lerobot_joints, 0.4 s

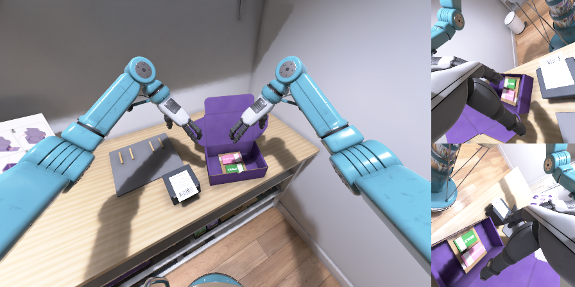R joints 68 16 -36 66 76 -101 -85, 547 -114 1050, 24 1 -97, -47 88 -10, 96, tips 15 -12 123, 21 106 124, 4 106 125. L joints 69 19 -42 67 81 -97 -85, 547 118 1049, 24 -2 -97, 47 88 10, 96, tips 15 12 123, 21 -105 124, 4 -106 125. Torso joints 370. Base. Head 0 46. Camera 126 2 1428, 70 0 -72, 0 -100 0
{"right_j1.pos": 67.5, "right_j2.pos": 15.7, "right_j3.pos": -36.4, "right_j4.pos": 66.3, "right_j5.pos": 75.9, "right_j6.pos": -101.3, "right_j7.pos": -85.4, "right_grip.pos": 100, "right_thumb_x.pos": 15.0, "right_thumb_y.pos": -12.1, "right_thumb_z.pos": 123.0, "right_index_x.pos": 21.4, "right_index_y.pos": 106.1, "right_index_z.pos": 123.8, "right_middle_x.pos": 4.3, "right_middle_y.pos": 106.1, "right_middle_z.pos": 125.1, "left_j1.pos": 69.5, "left_j2.pos": 18.5, "left_j3.pos": -42.5, "left_j4.pos": 66.9, "left_j5.pos": 81.1, "left_j6.pos": -97.4, "left_j7.pos": -84.7, "left_grip.pos": 100, "left_thumb_x.pos": 15.1, "left_thumb_y.pos": 11.8, "left_thumb_z.pos": 123.1, "left_index_x.pos": 21.2, "left_index_y.pos": -105.4, "left_index_z.pos": 124.3, "left_middle_x.pos": 3.7, "left_middle_y.pos": -106.0, "left_middle_z.pos": 125.4, "t1.pos": 370.1, "forward.pos": 0.0, "left.pos": 0.0, "turn_left.pos": 0.0, "pan.pos": 0.0, "tilt.pos": 45.9}

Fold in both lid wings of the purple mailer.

{"right_j1.pos": 67.7, "right_j2.pos": 15.6, "right_j3.pos": -36.4, "right_j4.pos": 66.0, "right_j5.pos": 75.9, "right_j6.pos": -101.3, "right_j7.pos": -85.5, "right_grip.pos": 100, "right_thumb_x.pos": 15.1, "right_thumb_y.pos": -12.6, "right_thumb_z.pos": 122.7, "right_index_x.pos": 21.4, "right_index_y.pos": 105.6, "right_index_z.pos": 123.9, "right_middle_x.pos": 4.3, "right_middle_y.pos": 106.5, "right_middle_z.pos": 124.8, "left_j1.pos": 69.6, "left_j2.pos": 18.4, "left_j3.pos": -42.5, "left_j4.pos": 66.7, "left_j5.pos": 81.1, "left_j6.pos": -97.4, "left_j7.pos": -84.8, "left_grip.pos": 100, "left_thumb_x.pos": 15.2, "left_thumb_y.pos": 11.9, "left_thumb_z.pos": 123.4, "left_index_x.pos": 21.2, "left_index_y.pos": -105.6, "left_index_z.pos": 124.3, "left_middle_x.pos": 3.8, "left_middle_y.pos": -106.2, "left_middle_z.pos": 125.4, "t1.pos": 370.1, "forward.pos": 46.3, "left.pos": -62.1, "turn_left.pos": 3.7, "pan.pos": 0.0, "tilt.pos": 45.9}
